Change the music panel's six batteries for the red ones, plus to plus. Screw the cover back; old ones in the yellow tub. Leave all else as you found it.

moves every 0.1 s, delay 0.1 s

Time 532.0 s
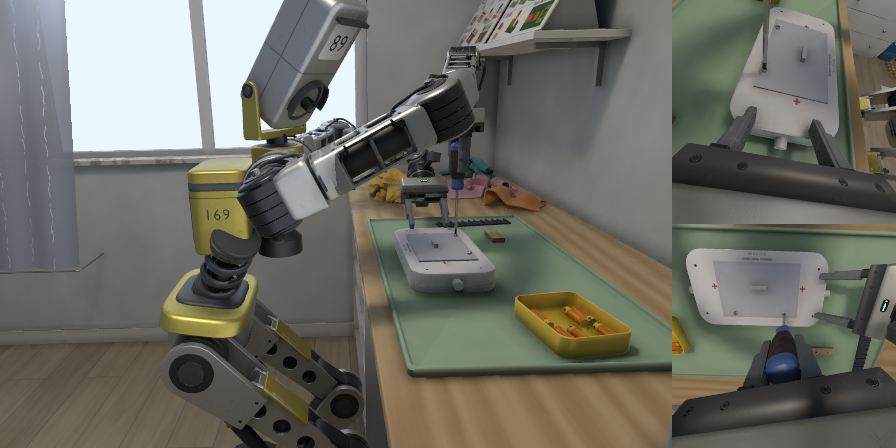C515 R563544517500600500476500597029e539509452 L552579536500563423400500499070e499535626

R501504501500557500500e495490500
R501504501500559500500e495491500
R501504501500559500500e495491501
R502504501500559501500e495492501
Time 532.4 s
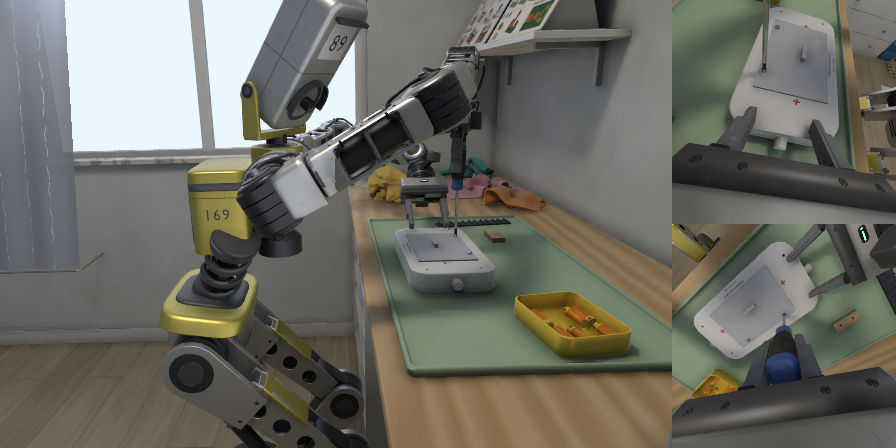C515 R562544517500600500549500587029e537505452 L552579536500563423400500499070e499535626

R502504501500559500500e495492501
R501504501499559500500e494491501
R501504501499560500500e494491501
R501503500500560500500e494491501
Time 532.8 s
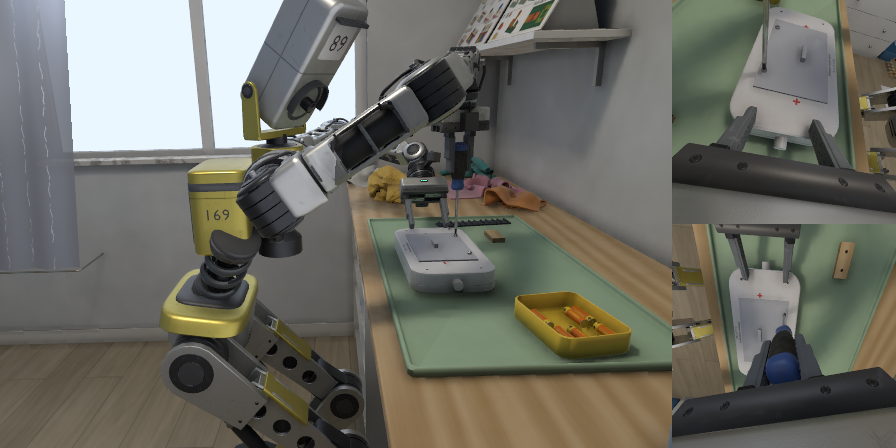C515 R563544517500600500598500519029e534501452 L552579536500563423400500499070e499535626

R502503500500559500500
R502503500500559500500
R501503500500559500500
R501503500500559500500e492490503
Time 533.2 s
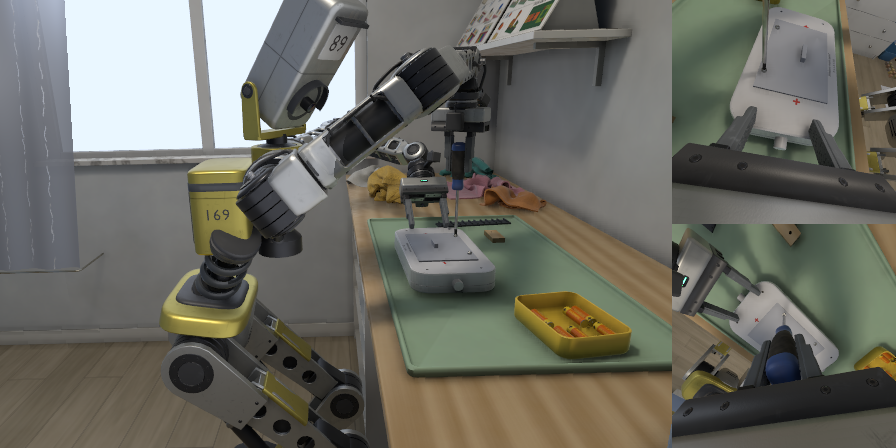C515 R563544517500600500570500429029e531497453 L552579536500563423400500499070e499535626

R501503500500560500500
R501503500499560500500e491489505
R501503500499559500500
R501503500500559500500
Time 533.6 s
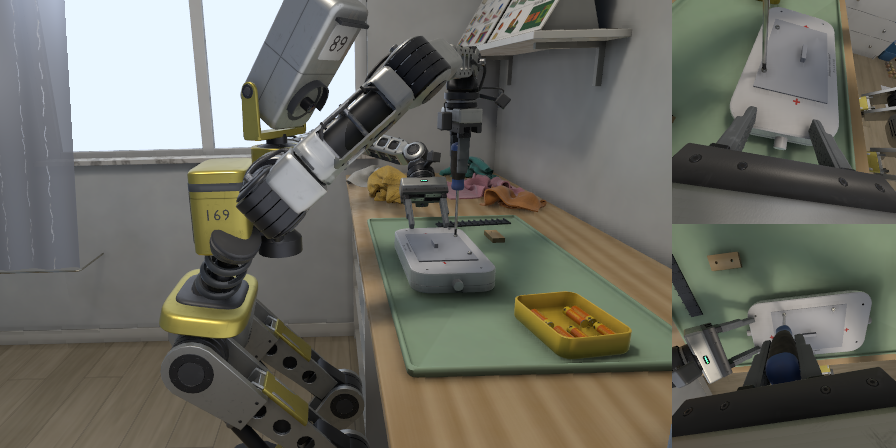C515 R563544517500600500490500401029e527492454 L552579536500563423400500499070e499535626

R501503500500559500500
R501503500500559500500e498498502
R501503500500559500500e501501500
R501503500500556500500
